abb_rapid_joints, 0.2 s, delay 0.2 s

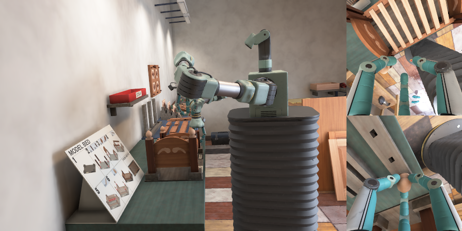R joints 78 43 -91 115 -135 102 91, 437 -192 41, 1 0 -100, -63 77 0, 23, tips 0 -18 147, 15 9 147, -19 11 147. L joints 104 48 -74 121 -115 130 -49, 389 205 300, 1 -6 -100, 18 -98 6, 38, tips 0 28 147, 23 -13 147, -23 -13 146. Torso joints 350. Base. Camera 81 1428 506, 29 -94 -17, -96 -28 -8
T_ROB_R: MoveAbsJ [77.5,43.4,-91.5,115.0,-134.8,102.1,91.2], vmax, fine, tool0;
T_ROB_R: g_MoveTo 22.8;
T_ROB_R: Set_thumb [0.0,-18.4,146.9];
T_ROB_R: Set_index [15.5,8.8,147.0];
T_ROB_R: Set_middle [-19.0,10.9,146.8];
T_ROB_L: MoveAbsJ [104.0,48.0,-74.2,120.9,-115.1,130.1,-49.2], vmax, fine, tool0;
T_ROB_L: g_MoveTo 38.1;
T_ROB_L: Set_thumb [0.0,27.9,147.1];
T_ROB_L: Set_index [23.0,-13.2,146.7];
T_ROB_L: Set_middle [-23.2,-13.4,146.4];
Set_torso [349.7];
Set_base [0.0,0.0,0.0];

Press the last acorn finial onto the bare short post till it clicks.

T_ROB_R: MoveAbsJ [78.3,43.5,-91.3,115.4,-134.3,102.8,91.1], vmax, fine, tool0;
T_ROB_R: g_MoveTo 5.2;
T_ROB_R: Set_thumb [0.0,6.1,131.9];
T_ROB_R: Set_index [-15.0,-8.2,123.5];
T_ROB_R: Set_middle [12.4,-7.3,123.4];
T_ROB_L: g_MoveTo 38.3;
T_ROB_L: Set_thumb [0.0,28.0,147.1];
T_ROB_L: Set_index [23.3,-13.3,146.9];
T_ROB_L: Set_middle [-23.5,-13.4,146.4];
